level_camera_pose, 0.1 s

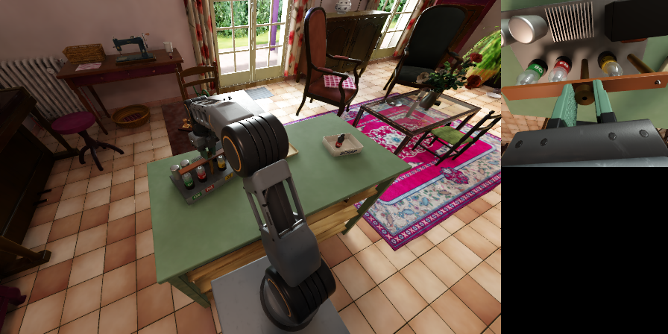R -167 483 537, 0 100 0, 71 0 70, 26. Base. Camera 652, 0 72 69, 100 0 0
R458621384500600500571500570026 B500500500

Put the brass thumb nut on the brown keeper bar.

R458621384501600500572500569000
